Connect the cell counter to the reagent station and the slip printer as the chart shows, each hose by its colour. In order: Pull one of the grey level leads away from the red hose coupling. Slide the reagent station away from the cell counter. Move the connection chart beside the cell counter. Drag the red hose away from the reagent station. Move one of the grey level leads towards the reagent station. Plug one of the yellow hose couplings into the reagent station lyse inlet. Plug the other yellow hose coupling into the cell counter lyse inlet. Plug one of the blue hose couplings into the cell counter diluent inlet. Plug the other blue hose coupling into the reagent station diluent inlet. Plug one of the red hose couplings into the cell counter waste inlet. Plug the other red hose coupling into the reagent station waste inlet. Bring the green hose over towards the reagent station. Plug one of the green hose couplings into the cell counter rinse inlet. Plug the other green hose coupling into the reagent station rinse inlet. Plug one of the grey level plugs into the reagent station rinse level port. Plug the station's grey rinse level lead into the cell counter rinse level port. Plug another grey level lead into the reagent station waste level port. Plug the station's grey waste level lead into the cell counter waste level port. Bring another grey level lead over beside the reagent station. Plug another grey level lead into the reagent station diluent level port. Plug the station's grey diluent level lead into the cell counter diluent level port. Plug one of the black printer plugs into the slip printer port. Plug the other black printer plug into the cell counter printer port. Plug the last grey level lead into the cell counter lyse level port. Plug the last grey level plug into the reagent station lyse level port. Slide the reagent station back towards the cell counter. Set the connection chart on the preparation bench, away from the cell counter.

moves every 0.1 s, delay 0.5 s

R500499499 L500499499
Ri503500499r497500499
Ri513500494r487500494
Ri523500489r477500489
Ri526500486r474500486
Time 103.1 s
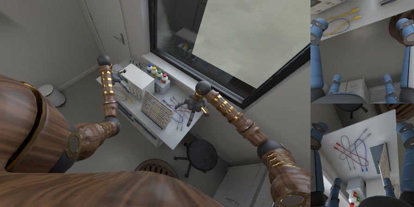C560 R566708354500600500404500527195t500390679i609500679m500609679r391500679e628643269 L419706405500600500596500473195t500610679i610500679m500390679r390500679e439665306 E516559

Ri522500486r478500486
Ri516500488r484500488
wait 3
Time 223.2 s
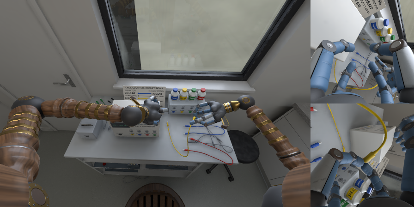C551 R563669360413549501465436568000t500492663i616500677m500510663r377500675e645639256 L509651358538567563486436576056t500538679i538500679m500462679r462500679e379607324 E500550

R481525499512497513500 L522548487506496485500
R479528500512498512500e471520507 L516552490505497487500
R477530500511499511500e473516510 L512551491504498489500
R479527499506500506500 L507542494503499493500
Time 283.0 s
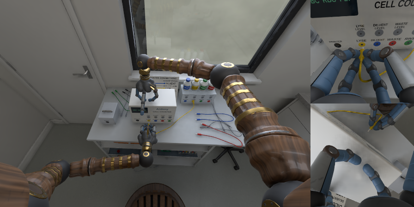C551 R486667393504598482401506515013t500483662i646500657m500516663r350501653e572581351 L487713364499541591575439528008t500516678i516496680m499488679r489501677e390659276 E500550

hold
L500499499t500490494i482505490m502513492
Rr508498507
Rr509498508 L501499499
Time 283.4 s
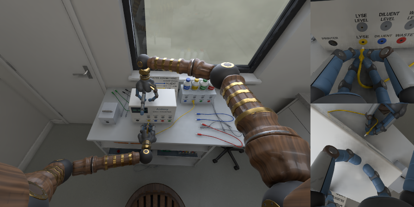C551 R486667393504598482401506515013t500483662i646500657m500516663r351500655e571581351 L486718369499542591575440528008t500516678i516496680m499488679r489501677e391659277 E500550

L502499499
Rr510499508
Rr510499509
Rr510499509
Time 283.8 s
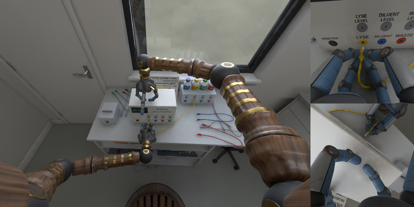C551 R486667393504598483401506515013t500483662i646500657m500516663r352500655e572581351 L486718369499542591574440528008t500516678i516496680m499488679r489501677e391659277 E500550

Rr511499509 Lm501512493
R501502496 L501500499502499500500
R502505494 L502501500506497500500
R503507493497500501500 L503501501509496501500
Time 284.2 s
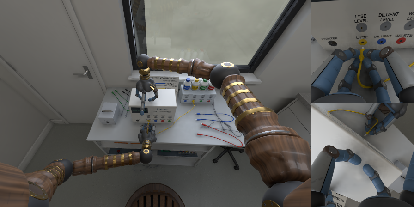C551 R486667393504598483401506515013t500483662i646500657m500516663r352500656e572581351 L486718369499542591574440528008t500516678i516496680m499488679r489501677e391659277 E500550

R504509492r513499511 L503501502510496501500
R503511492r513499512 L503502502511496500500e519511493
R502511494r514498512 L502502502511496500500
R502512496495501500500r517498515 L502501502509496500500
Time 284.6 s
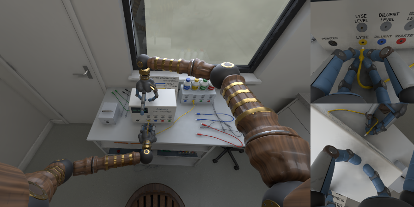C551 R486668393504599483401506515013t500483662i646500657m500516663r351500654e572581351 L487718369497538592574438528008t500515678i516496680m499488679r489501677e393661277 E500550

R503513496 L501501503505498500500t500491495i481504489m501515491r511499493
R503515495m500502502r523499520 L501502505
R503517495t500500501r525499521 L500503507
R503518495t500501500i499500501m499500501r515500514 L500504507
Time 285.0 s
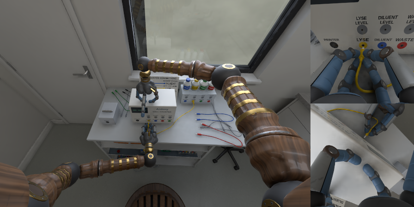C551 R486670392503599485401506514012t500483662i646500657m500516663r345500649e573583351 L487718371492525596573435523008t500515678i516496680m499488679r489501677e398664275 E500550

R503518495t500503499i495500504m499496499r511500510 L499503508
Rt500501501i494500505m499500501r509500509 L499503508
Rt500499502 L499502507
Rt500498503i495500504m499503503r509500509
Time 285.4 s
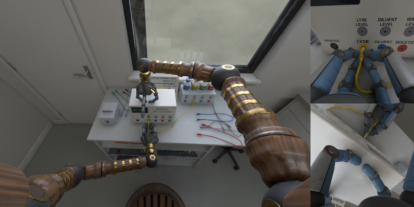C551 R486671393503599487401505515009t500484661i646500657m501513659r346500649e573584352 L488718373490520598572434521008t500516678i516496680m500488678r490501677e402666275 E500550

Ri495500504m499502503
hold
Rt500499503i496500503m499500503 Lt500485492i473504484m501522486r518498488
L500501505t500477485i461504472m501534475r530498477
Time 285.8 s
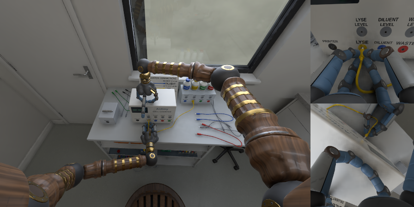C550 R486672394504599487401506515001t500488657i641500662m501509656r345500648e573584352 L488719375491521597572433521008t500516678i516496680m499489678r490502677e402666276 E500550

Rt500500502i496500502m499499502 L500501508t500473481i456504465m501539468r535498471
L499501510
Rt500501502i496500503m499499501 L498501512t500473481
Rt500501502i495500503m499499501 L497500513i465511471m504533472r530495475
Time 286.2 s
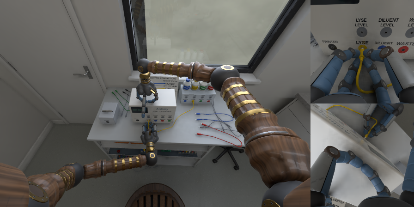C550 R486672394504599487401506515001t500488657i636500666m501509655r344501648e573584352 L487719375491521597572433521007t500516678i516496680m499489678r490502677e402666276 E500550

Rt500502501i493500504m499498500 L497500514
Rt500500502i492500505m499499501 L496500514t500503502i506510505m508495504r491495506
Rt500499503i492500505m499502503 L496500513i504510506m511500504e505502499
Rt500497505i492500504m499504505 Le504502499
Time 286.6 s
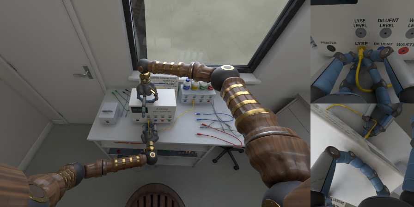C550 R486672394504599487401506515000t500489656i632500668m501506655r344501647e572584352 L488719377491520597572434521001t500515677i507489675m495494675r494505674e403666277 E500550

Rt500496505m499506505 Li498510504m509508501
Ri499500500m499507506 Li495510502m507512498r493497503
Rt500495505i505500497 Lt500497499i489510497m507517494r501497500
Rt500495506i509500495m499507507 Lt500486492i475510481m507532478r517497489
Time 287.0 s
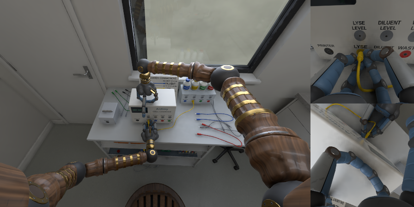C550 R486672394504599487401506515000t500490656i624500673m501506655r344501647e573584352 L488719380491520597572434521008t500515678i506490676m491488680r493503675e404666277 E500550

Ri510500495 Lt500476484i462510465m507546463r530497477
Rt500496505i508500496m500507506 L496500508t500473481i458510460m508549457r533497472
L496500504i462510465m510547460r531497474
Ri502500498 L496500500i468510471m515545463
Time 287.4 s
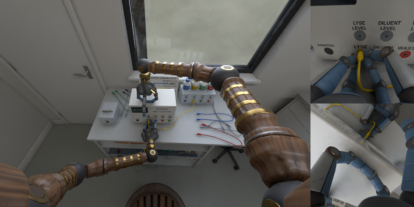C550 R486672394504599487401506515000t500490656i620500675m500507655r344501647e572584353 L488719380491520597572433521008t500516678i507490682m493488684r492503676e404666277 E500550

Ri502500499 L497500497
Ri501500500m499506506 L497500495
Ri498500501 L498500495
Ri496500502
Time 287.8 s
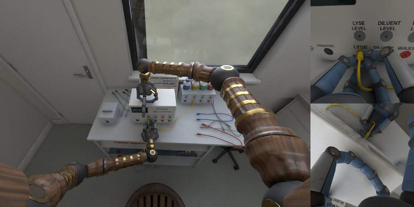C550 R486672394504599487401506515000t500490656i630500670m501507655r344501647e572584352 L488719380491520598572433521002t500515677i498490673m484493679r496504673e404666277 E500550

Rm499505505 Lm517543464
Rt500497505i496500502 Lr529496476
Ri496500502 Lt500499502i504509507m517505501r494496506
Ri496500503 Lt500498502r495496506
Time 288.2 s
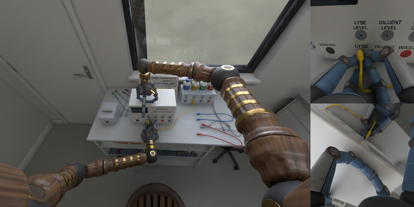C551 R486672393504599487401506515000t500490656i631500669m501507655r344501647e573584352 L487719378490520597572434521001t500515677i498491673m483494679r496504673e404666276 E500550

Lt500497501r496496505
Lt500492499r501496504
Rt500496505 Lt500491498r504497503
Ri501500499m499506506 Lt500490498r505497502
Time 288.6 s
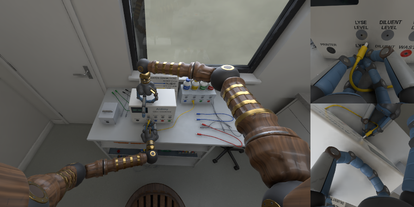C551 R486672393504599487401506515000t500490656i626500671m501507655r344501647e573584352 L487719378489520597572434521003t500516678i498490675m483493680r496504674e404666276 E500550

Ri502500498 Lt500488496r505497499
Ri503500498 Lt500486497
Lt500484496i489500495m502513495r507498497
R501510495 L499500498t500477486i469501483m501533482r525498485
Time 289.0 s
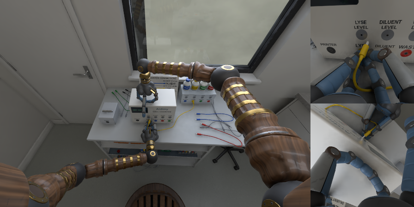C551 R486672393504599487401506515000t500490656i624500673m501507655r344501647e573584352 L487719378489520597572434521008t500517682i509500683m497489684r494503681e404666276 E500550

R501498495 L499500494t500466475i453501467m501550466r541499470
R502487495i501500499e496497501 L499499490t500461470i446501458m501557456r550499460
R501477495t500498502i503500498m500504503e498492501 L500497487
R501475494t500497502i516500489m500504503r506499506e499491501 L500496487
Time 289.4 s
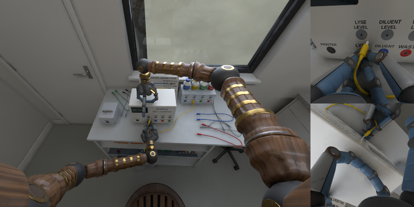C551 R486672393504599487401506515000t500490656i626500672m501507655r344501647e573584352 L487718378490520597572434521007t500514685i510499684m499487685r495501682e404666276 E500550

R501485496m500504502r505499505e497494501
Ri514500490r502499502e494500501 Lm501555457
Ri507500494r502500502
Rr501500501
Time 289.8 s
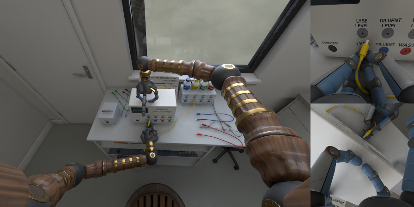C551 R487667391504598482401506515007t500486661i628500671m500513661r349501652e573581350 L487718373490520597572434521003t500513683i508500683m499490684r495501682e402666274 E500550

hold
L501500498
R502499497
hold
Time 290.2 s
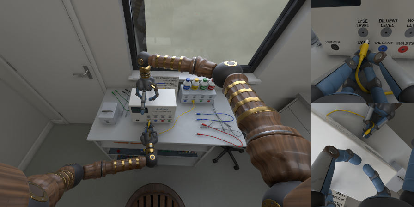C551 R487663391503598480401506515013t500484663i644500659m500516663r354500657e573580352 L487718372490519598572434521003t500513683i508500683m499490684r495501682e402666275 E500550

R502500498
hold
hold
hold
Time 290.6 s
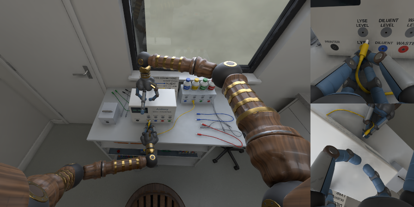C551 R487663391503598480401506515013t500483663i646500658m500516663r354500657e573580351 L487718372490519598572434520003t500513683i508500683m499490684r495501682e402666274 E500550

Le500497508
Le499493519
Le499489526
Le501488528
Le502487528
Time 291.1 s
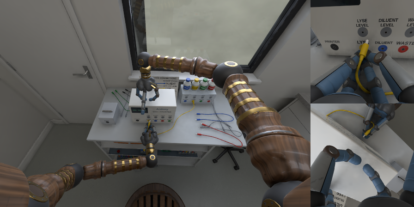C551 R487663391503598480401506515013t500483663i646500658m500516663r354500657e574580351 L487718372490519598572434521003t500513683i508500683m499490684r495501682e402666274 E500550

Le503487528
Le505487527
Le506486527
Le507486527
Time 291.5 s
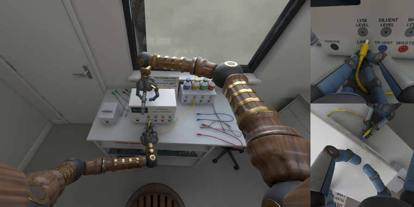C551 R487663391503598480401506515013t500483663i646500658m500516663r354500657e574580351 L487718372490519598572434520003t500513683i508500683m499490684r495501682e402661284 E500550

Le508486526
Le510485525
Le511485525
Le511486522
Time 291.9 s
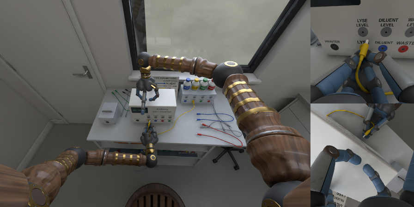C551 R487663391503598480401506515013t500483663i646500658m500516663r354500657e574580351 L487718372490519598572434520003t500513683i508500683m499490684r495501682e403655296 E500550

hold
hold
hold
L500498491497499498500
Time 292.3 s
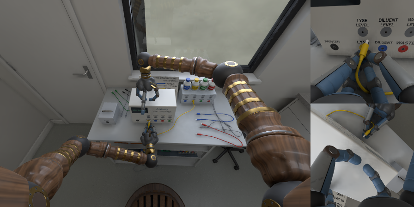C551 R487663390503598480401506515013t500483663i646500658m500516663r354500657e574580351 L487718372490519598572434520003t500513683i508500683m499490684r495501682e407649307 E500550

L500498483494498497500
L503499482491496495500
L508499486488495493500
L511499489486495493500
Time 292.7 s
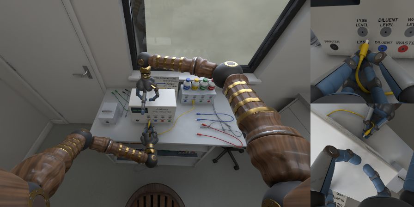C551 R487664390503598480401506515013t500483663i646500658m500516663r354500657e574580351 L487718372490519598572434520003t500513683i508500683m499490684r495501682e408647310 E500550

L512499492486494493500
L511499494486493493500
L511499495486493493500
L512499494486493493500
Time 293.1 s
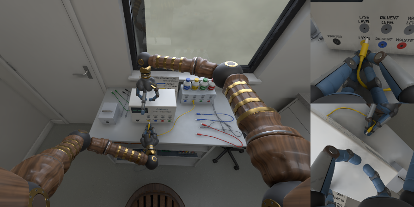C551 R487663390503598480401506515013t500483663i646500658m500516663r354500657e574580351 L488718366487530595567432531003t500513683i508500683m499490684r495501682e405648307 E500550

L511499495486492494500t500464475i451500463m501552462r546499465
L511499496486491495500t500469480i458500471m501544470r538499473
L511499497487491495500t500475485i467500480m501536479r530498482
L512500496487491496500t500477486i470500482m501532481r526498484
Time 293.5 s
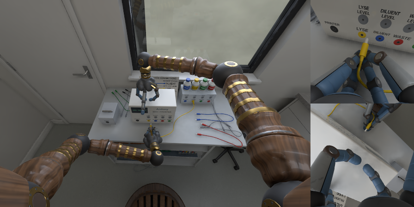C551 R487664391503598480401506515013t500483663i646500658m500516663r354500657e574580351 L492719363483551584556434551003t500513683i508500683m499490684r495501682e406651304 E500550

L512500496487490496500
L513500496487490496500
L513500496488490497500
R500499499 L514500495488490498500t500475486
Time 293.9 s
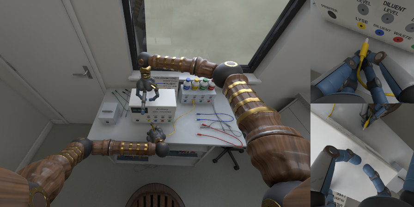C551 R487664391503598480401506515013t500483663i646500658m500516663r354500657e574580351 L497719361479569569542443571004t500513683i508500683m499489684r495501682e411656300 E500550

L514500495489491498500
L509500496494494499500
Lr527497484
hold
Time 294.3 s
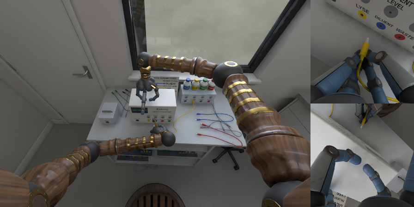C551 R487664391503598480401506515013t500483663i646500658m500516663r354500657e574580351 L502720359474583550527457586004t500514683i508501683m499490683r495503682e421660298 E500550

hold
Li469499481m501532481r528497483
L500499499500500500500i469499482
Lt500486490i482499489m501519489r515497491
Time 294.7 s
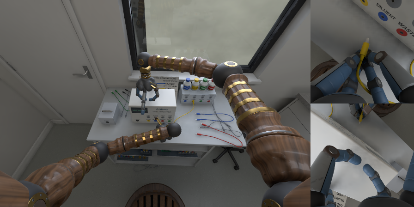C551 R487664390503598480401506515013t500483663i646500658m500516663r354500657e573580351 L507721356471589535516468593004t500515683i508501683m499491683r495503682e428661299 E500550

Lt500507495i508499496m501493496r488497498
L500500499t500521496i528499499m501474497r469497500
Lt500520497i529499496m501478494r468497498
Lt500516499i524499498m501476497
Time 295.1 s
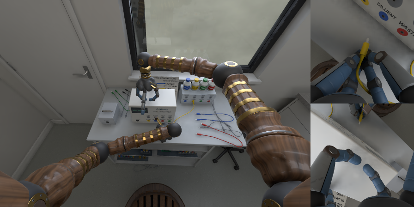C551 R487663391503598480401506515013t500483663i646500658m500516663r354500657e574580351 L507721357471589536516468593004t500515683i509501683m499491683r495503682e428661299 E500550

hold
Li504500500
hold
Lm500499500
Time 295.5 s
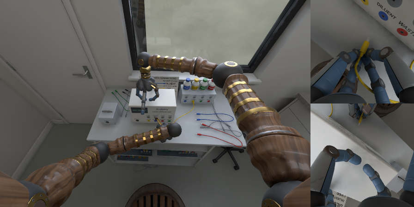C551 R487663391503598480401506515013t500483663i646500658m500516663r354500657e574580351 L507721356471589536516468593026t500527679i520501681m500481680r481501680e428661299 E500550

hold
L500498499
L500496499e501501499
L500489499
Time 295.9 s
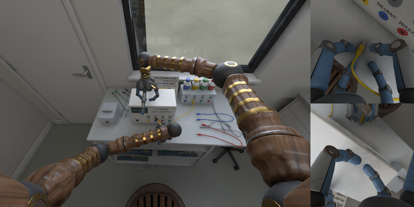C551 R487663391503598480401506515013t500483663i646500658m500516663r354500657e574580351 L507721356471589536516468593055t500537678i537500679m500463679r463500679e428661299 E500550

L500481499
L500471499
L499465499
L498469500
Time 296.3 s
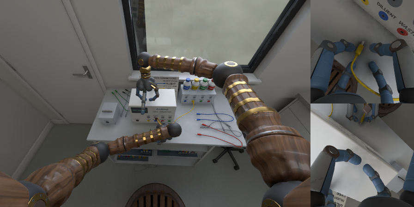C551 R487663391503598480401506515013t500483663i646500658m500516663r354500657e574580351 L507720357471589536516468593055t500537678i538500679m500463679r462500679e428661298 E500550

L497477500e498492512
L496481499e493484521
L496481499e487469536
L496482500e487464539
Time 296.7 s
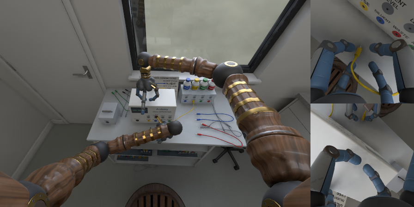C551 R487663391503598480401506515013t500483663i646500658m500516663r354500657e574580351 L507711356471589536516468593055t500537678i538500679m500462679r462500679e428659301 E500550

L496485500499500500500e492474527
Le497488512
hold
L500499498
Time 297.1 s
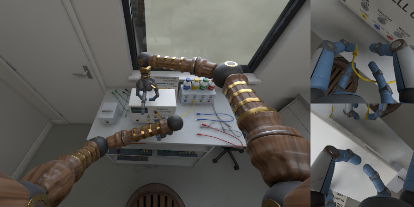C551 R487663391503598480401506515013t500483663i646500658m500516663r354500657e574580351 L505700356472589536516467593055t500537678i538500679m500462679r462500679e425652310 E500550

hold
hold
hold
hold
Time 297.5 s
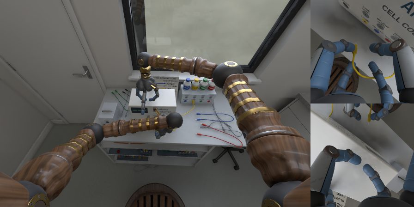C551 R487664390503598480401506515013t500483663i646500658m500516663r354500657e574580351 L504696356472589536516468593055t500537678i538500679m500462679r462500679e422645317 E500550

hold
Le499490510
Le497480519
L500499500e497475522
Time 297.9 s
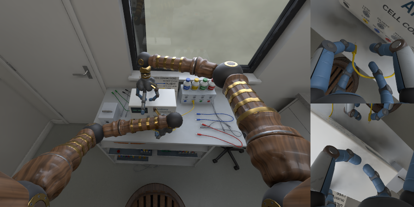C551 R487664390503598480401506515013t500483663i646500658m500516663r354500657e574580351 L504696356471589535516468593055t500537678i538500679m500462679r462500679e422645317 E500550

Le498474521
Le499473521
Le499473520
Le501472519
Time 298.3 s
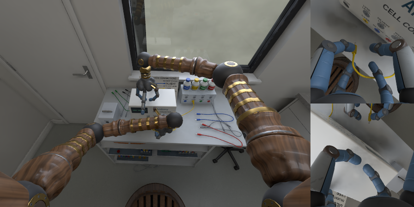C551 R487663390503598480401506515013t500483663i646500658m500516663r354500657e574580351 L504696357471589536516468593055t500537678i538500679m500462679r462500679e421641321 E500550

Le502471519
Le503471518
Le504471517
Le506470516
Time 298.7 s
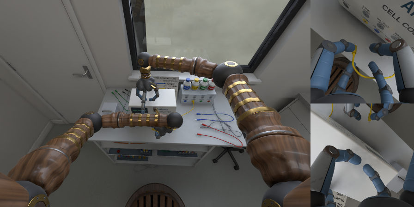C551 R487663390503598480401506515013t500483663i646500658m500516663r354500657e574580351 L504696357471589536516468593055t500537678i538500679m500462679r462500679e421629330 E500550

Le507469515
Le508469514
Le509468514
Le511470512
